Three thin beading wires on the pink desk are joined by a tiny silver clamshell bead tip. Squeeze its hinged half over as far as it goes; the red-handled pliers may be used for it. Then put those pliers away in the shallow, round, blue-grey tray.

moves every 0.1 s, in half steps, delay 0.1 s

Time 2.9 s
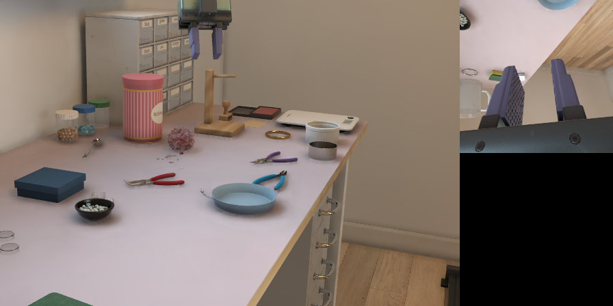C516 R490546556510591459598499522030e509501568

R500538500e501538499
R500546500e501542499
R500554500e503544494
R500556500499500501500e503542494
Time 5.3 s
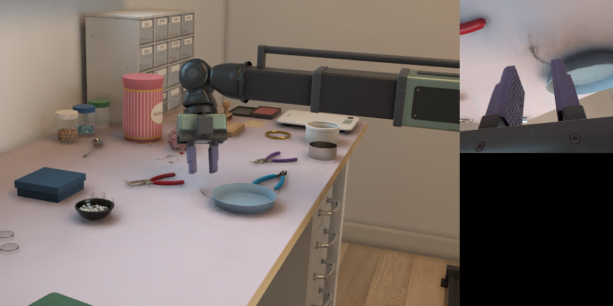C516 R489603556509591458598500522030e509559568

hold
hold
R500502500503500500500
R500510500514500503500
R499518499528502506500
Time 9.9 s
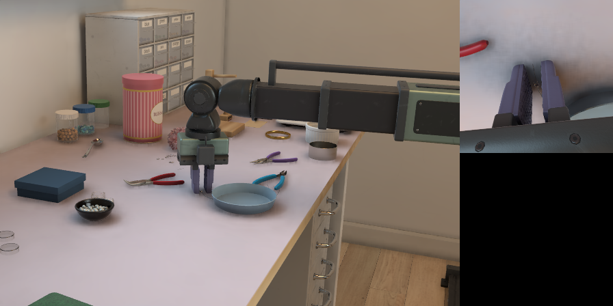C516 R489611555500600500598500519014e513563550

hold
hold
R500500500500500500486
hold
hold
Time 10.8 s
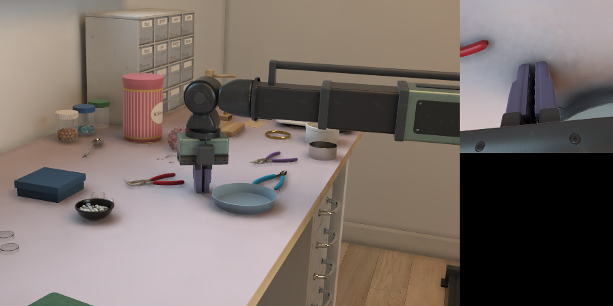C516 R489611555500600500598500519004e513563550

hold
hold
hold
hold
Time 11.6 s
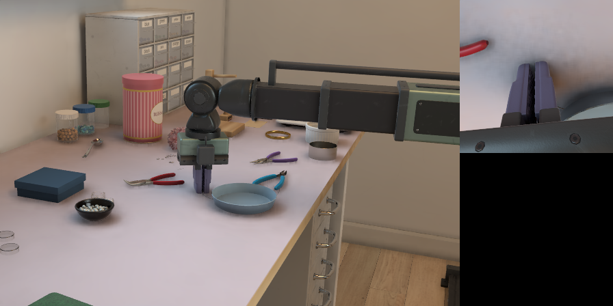C516 R489611555500600500598500519004e513563550

hold
hold
hold
hold
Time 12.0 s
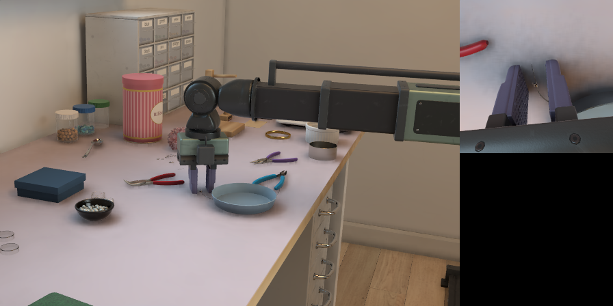C516 R489611555500600500598500519022e513563550

hold
hold
hold
hold
hold
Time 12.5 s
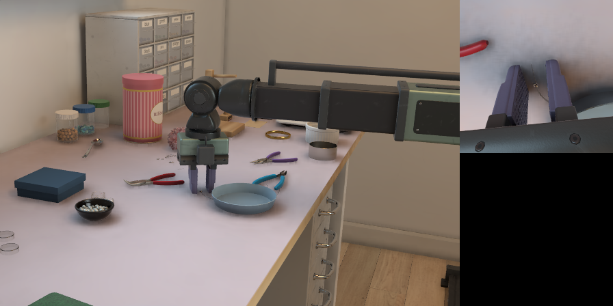C516 R489611555500600500598500519022e513563550

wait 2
R499500499500484500500
R497500497500468500500
R496500496500464500500
R496500496500466500500
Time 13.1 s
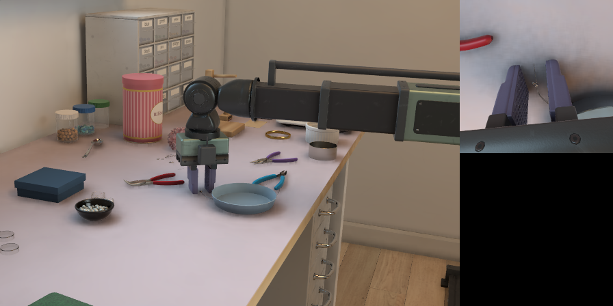C516 R488611555500600500594500534022e513563550

R497500497500480500500
R499500499500494500500
hold
hold
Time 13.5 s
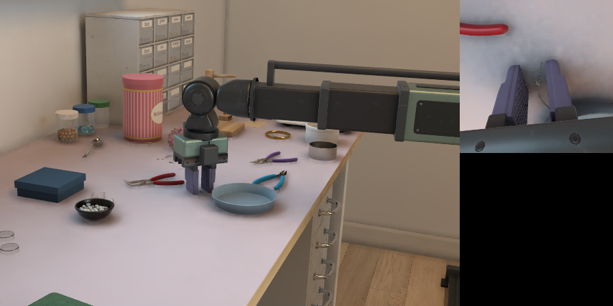C516 R488611554500600500589500546022e512563550

R500500500500500500478
hold
hold
hold
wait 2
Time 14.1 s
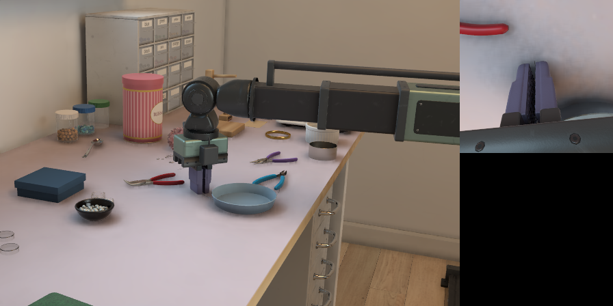C516 R488611554500600500589500546004e512563550

hold
hold
hold
hold
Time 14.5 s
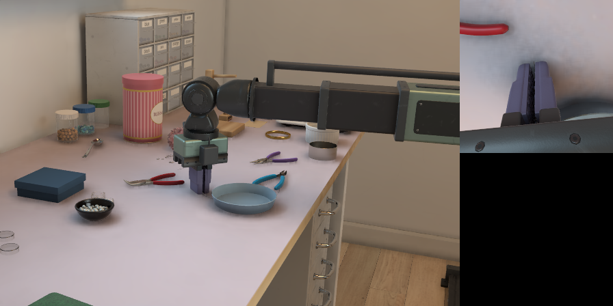C516 R488611554500600500589500546004e512563550

hold
hold
R500500500500500500514
hold
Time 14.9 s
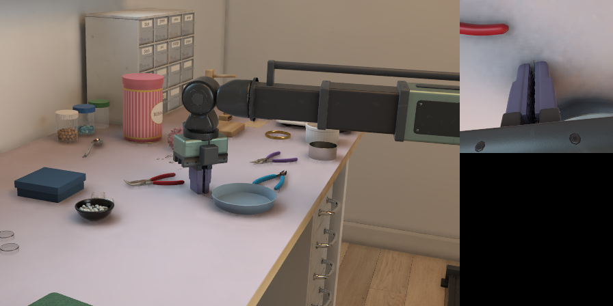C516 R488611554500600500589500546004e512563550

hold
hold
hold
hold
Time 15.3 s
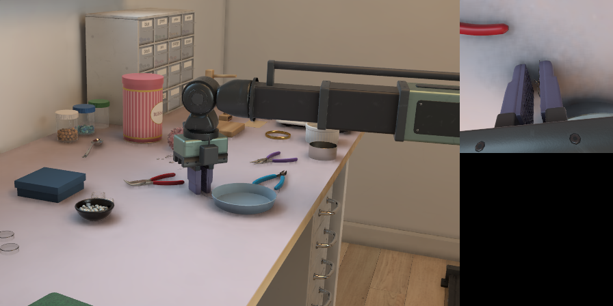C516 R488611554500600500589500546018e512563550

hold
hold
R494500514501508501500
R491500525503514503500
R494500517501510501500
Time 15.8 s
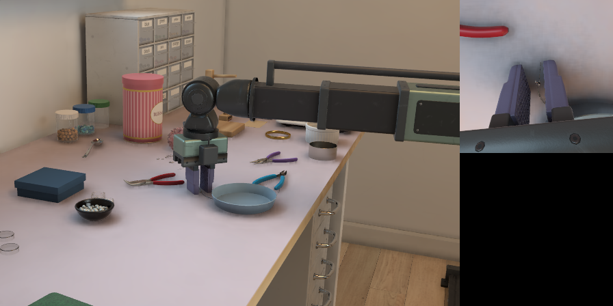C516 R487611556499600501590500543018e512563552

hold
hold
R500500503500500500482
hold
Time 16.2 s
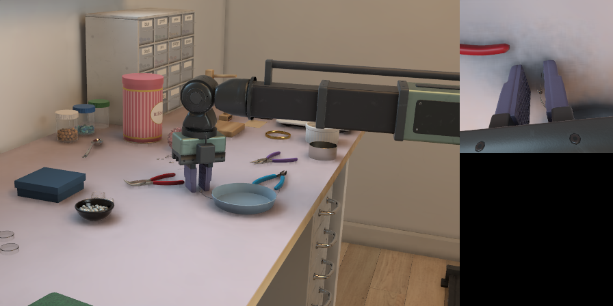C516 R487611558499600501592500540018e512563552

R500500500
hold
hold
hold
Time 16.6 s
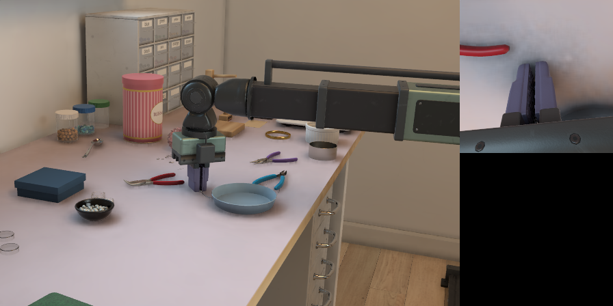C516 R487611558499600501592500540003e512563552

hold
hold
hold
hold
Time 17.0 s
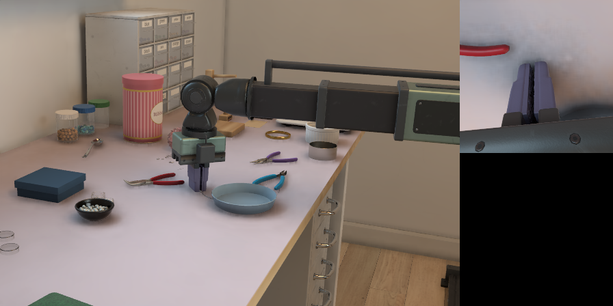C516 R487611558499600501592500540003e512563552

R500500500500500500511
hold
hold
hold
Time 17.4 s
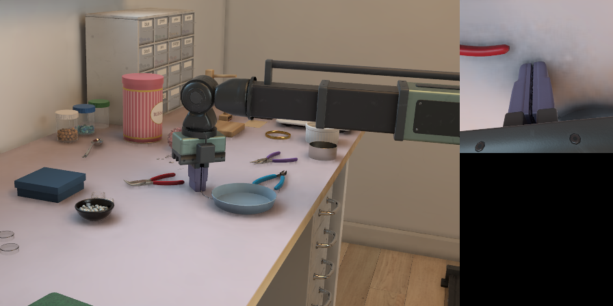C516 R487611558499600501592500540000e512563552

hold
hold
hold
hold
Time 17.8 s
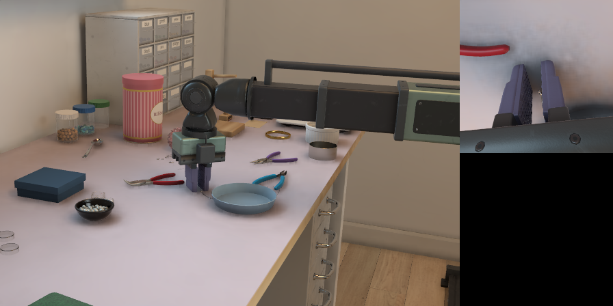C516 R487611558499600501592500540014e512563552

R503500494501510499503
R507500487501520499504
R509500486500524500500
R509500489499524501500
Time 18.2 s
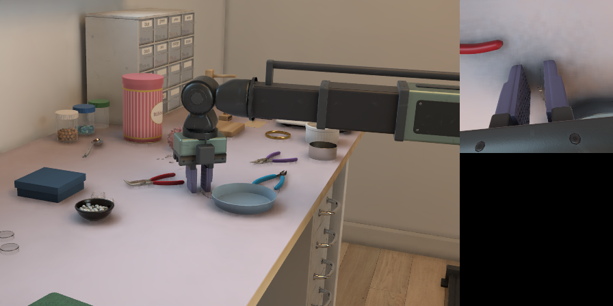C516 R488611556500600502596500528018e513563550

R504500493500514500500
R503500497
hold
R500500500
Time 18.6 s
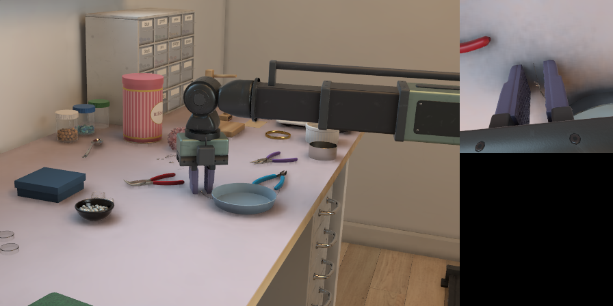C516 R489611555500600502598500522018e513563549

R500500500500500500482
R500500500
hold
hold
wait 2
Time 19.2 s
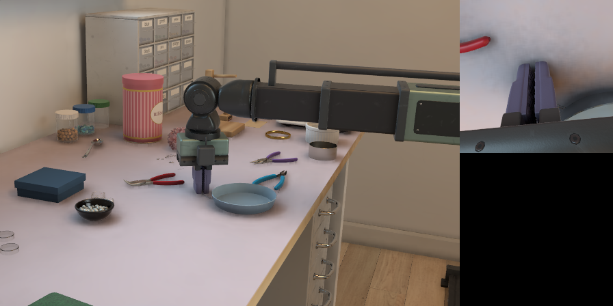C516 R489611555500600502598500522002e513563549

hold
hold
hold
hold
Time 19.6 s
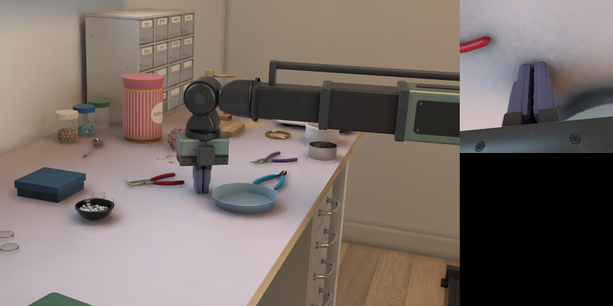C516 R489611555500600502598500522002e513563549

R500500500500500500526
hold
hold
hold
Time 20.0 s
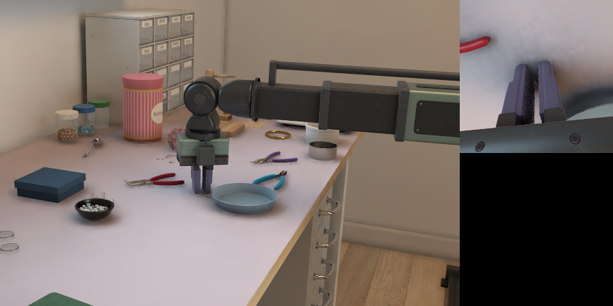C516 R489611555500600502598500522023e513563549

hold
hold
hold
hold
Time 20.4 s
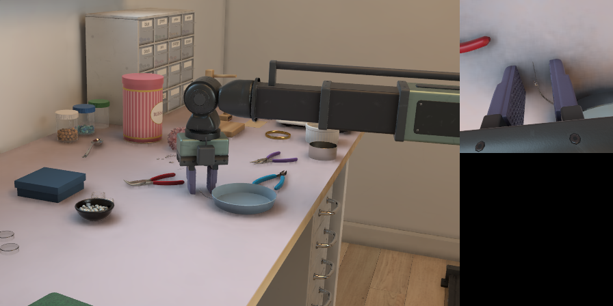C516 R489611555500600502598500522028e513563549

R500496500
R500482500e499482501
R500466500e499466501
R500458500e499458501
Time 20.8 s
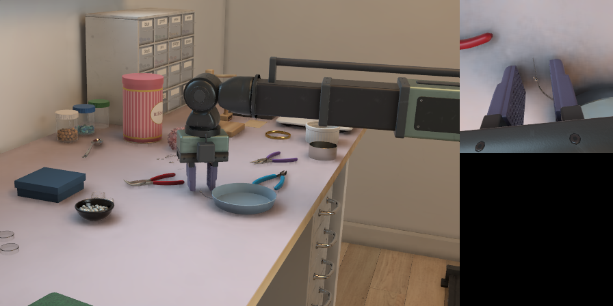C516 R489606555500600502598500522028e513559549

R500462500e499462501
R500476500e499476501
hold
hold
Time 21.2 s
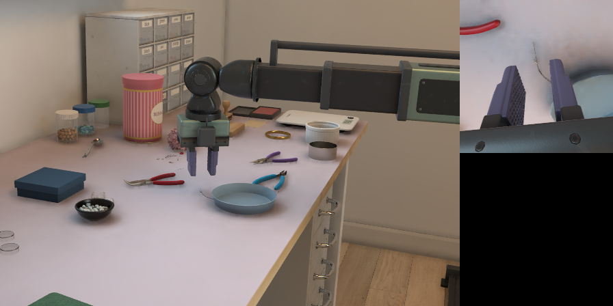C516 R489602555500600502598500522028e513553549

hold
hold
R486500502499518501503
R469500508497538500507
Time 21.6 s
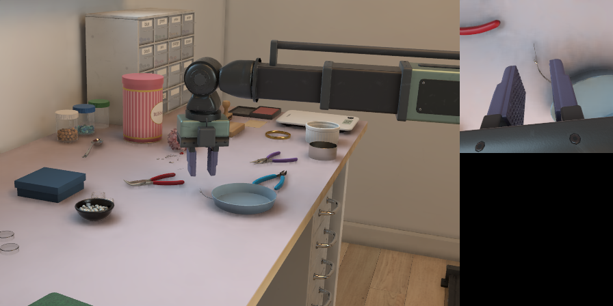C516 R487602555499600502599500516028e512553550

R454500510499554499500
R447500511500564500512
R445500511500568500500
R445500511500570500504
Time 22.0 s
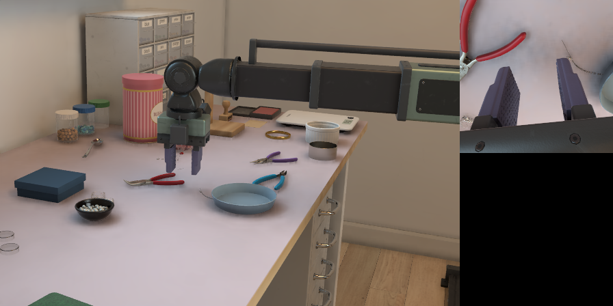C516 R475602558501600501593499464044e500553553

R445500511499570501500
R445500511499568501500
R445500511500568500500
R446500513500566500500
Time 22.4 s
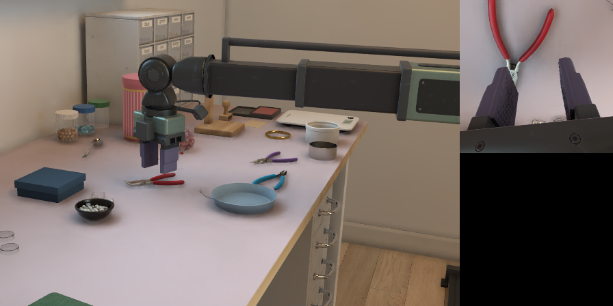C516 R464602560501600500566499425044e488553556

R459500509500550503500
R474500505500534503500
R489500503500516500500
R496500501500504500500
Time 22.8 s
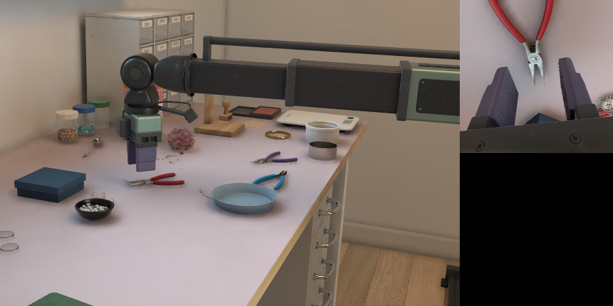C516 R457602562500600499543499410044e482553557

hold
hold
R500506500
R500518500e500518500
R500532500e500532500
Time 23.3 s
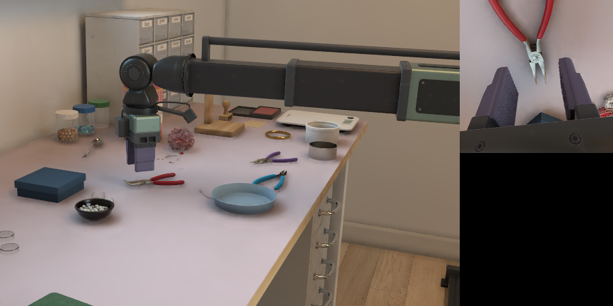C516 R457603562500600499543500410044e482555557

R500540500e500540500
R500536500e500536500
R500522500e500522500
hold
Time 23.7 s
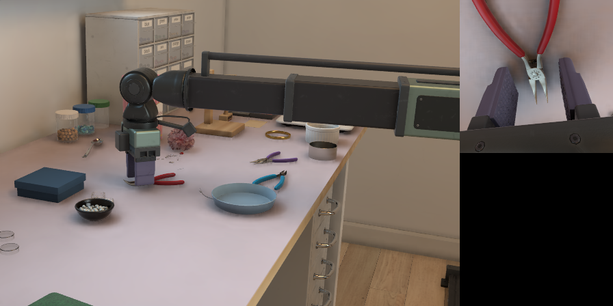C516 R457611562500600499543500410044e482562557

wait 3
R500500500500500500460
R500500500500500500460
R500500500500500500460
hold
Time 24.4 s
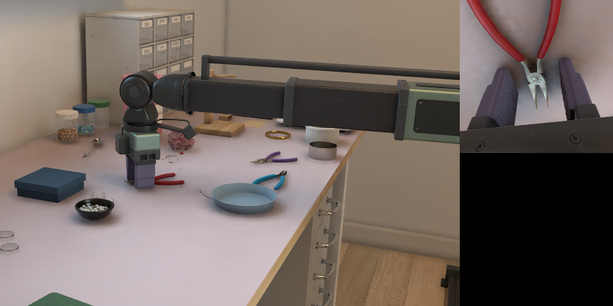C516 R457611562500600499543500410042e482562557

hold
R500500500500500500466
hold
hold
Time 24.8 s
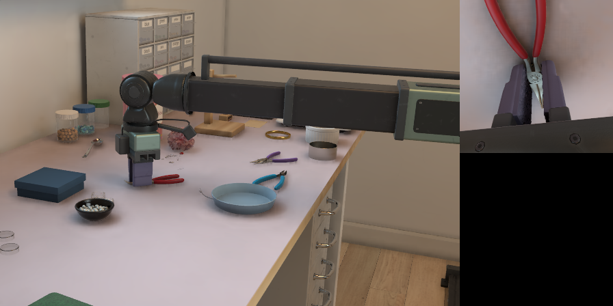C516 R457611562500600499543500410014e482562557

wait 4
R500496500
R500482500e500482500
R500466500e500466500
R501458501e500458500
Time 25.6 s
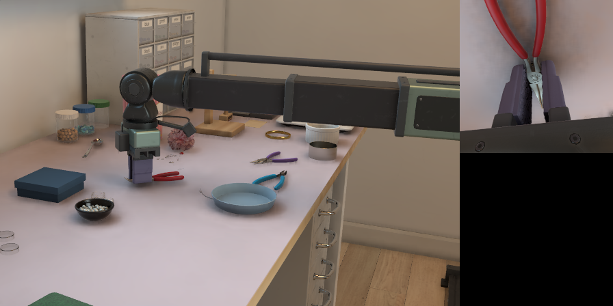C516 R457606562500600499543500410014e482558557

R500462500e500462500
R500474500e500474500
hold
hold
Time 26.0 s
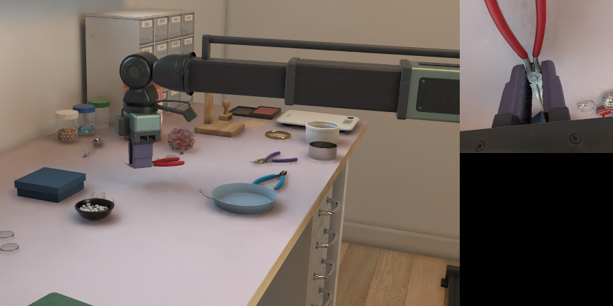C516 R457601562500600499543500410014e482553557

hold
hold
R529500487502500496500
R560500470506500492500
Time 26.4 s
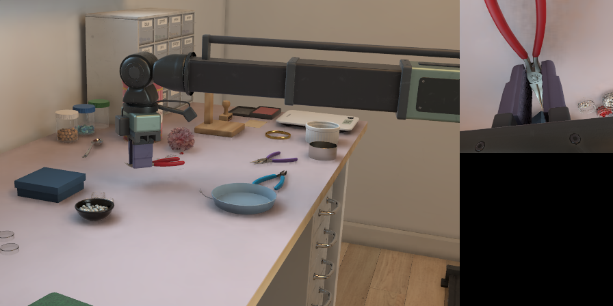C516 R462602560502600501543500410014e484553556

R586498457507500487500
R600498449507500485500
R607498445507500485500
R609496443507500485500
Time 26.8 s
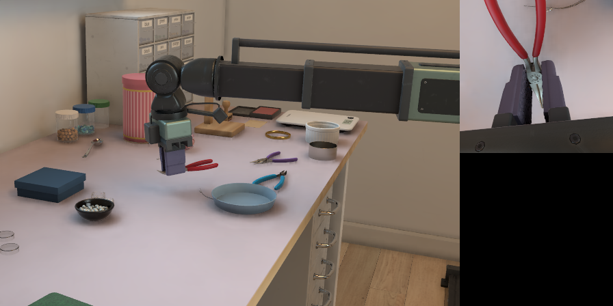C516 R481601550511599506543501410014e500553544

R609496446506500483500
R605494447506500483500
R580494459505500487500
R553496474503500492500
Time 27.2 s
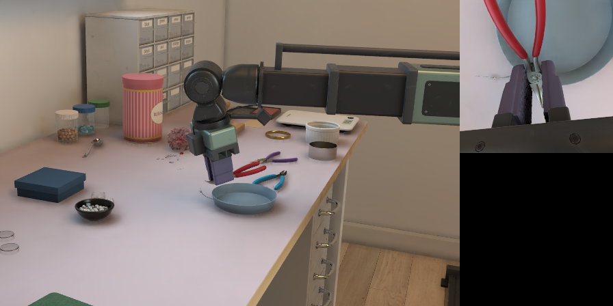C516 R503600539521597511543501410014e517553532

R526498486
hold
hold
hold
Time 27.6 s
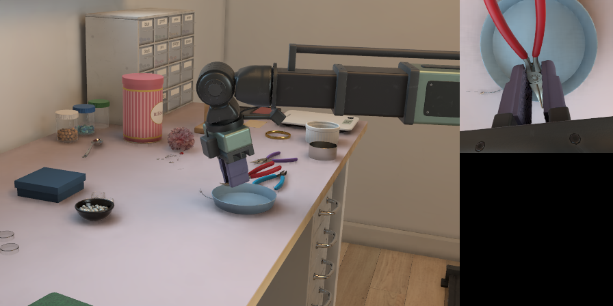C516 R506600537523597511543500410014e520553531

R500502500
R500510500e500512500
R500526500e500526500
R500540500e500538500
R500542500e500542500
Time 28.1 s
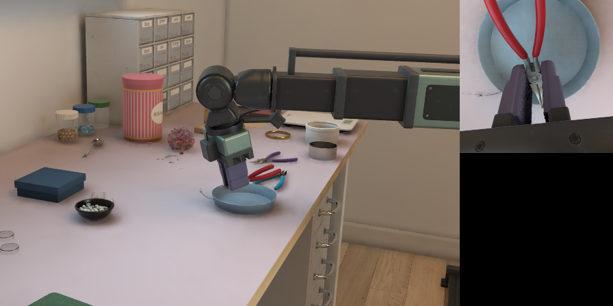C516 R506604537523597511543500410014e520558531

R500532500e499532499
Re500516500
R500502500
hold
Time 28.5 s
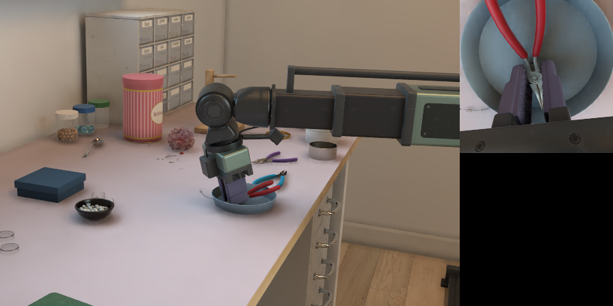C516 R506609537523597511543500410014e520562531

hold
hold
R500502500500500500520
hold
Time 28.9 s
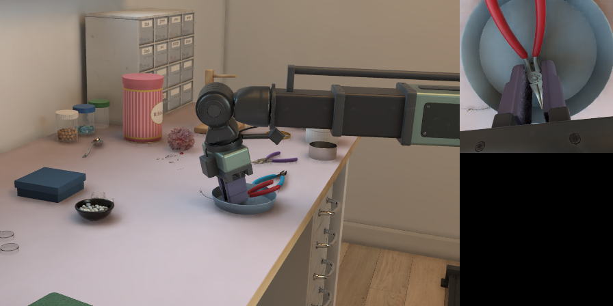C516 R506609537523597511543500410014e520562531

hold
hold
hold
hold
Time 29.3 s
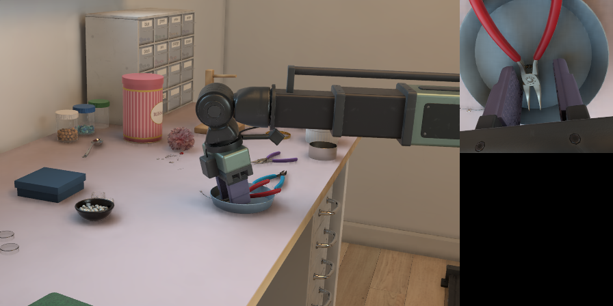C516 R506609537523597511543500410034e520562531

hold
hold
R500496500
R500484500e500484500
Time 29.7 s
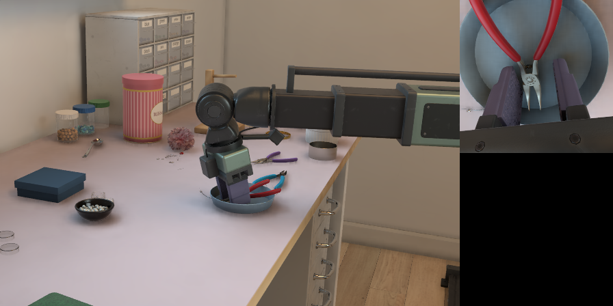C516 R506609537523597511543500410034e520562531

R500468500e499468501
R500454500e497460500
R500446500e496456498
R500442500e496456498
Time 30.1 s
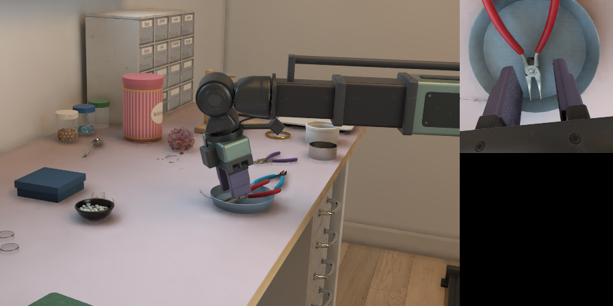C516 R506602537523597511543500410034e519554531

R500446500e497458500
R500454500e501458501
R500470500e504470502
hold
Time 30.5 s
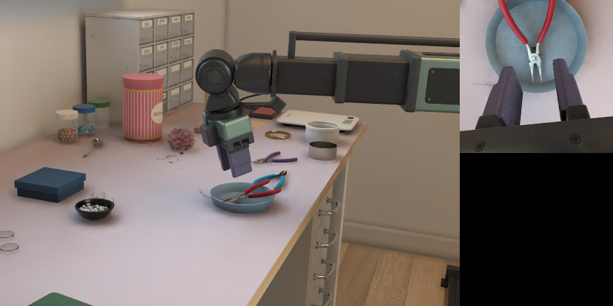C516 R506592537523597511543500410034e520545531

hold
hold
hold
hold
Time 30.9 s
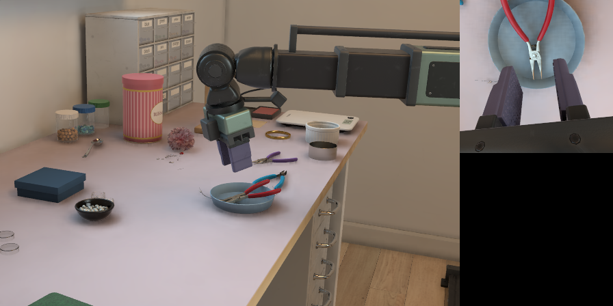C516 R506592537523597511543500410034e520545531

hold
hold
hold
hold
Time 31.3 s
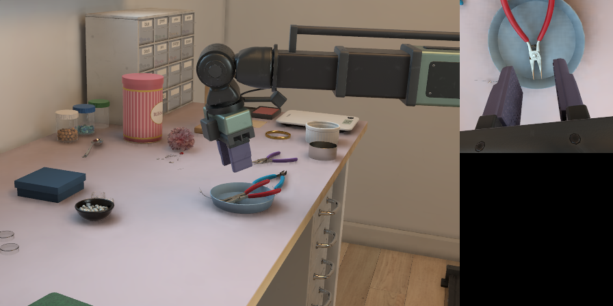C516 R506592537523597511543500410034e520545531

hold
hold
hold
hold
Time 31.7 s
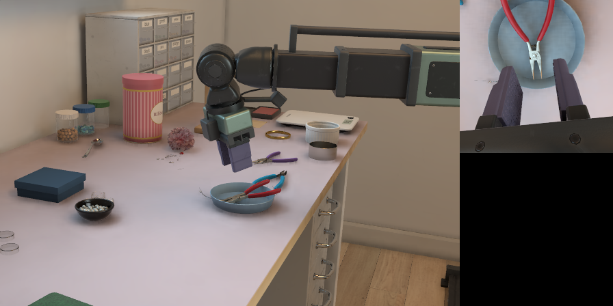C516 R506592537523597511543500410034e520545531

done
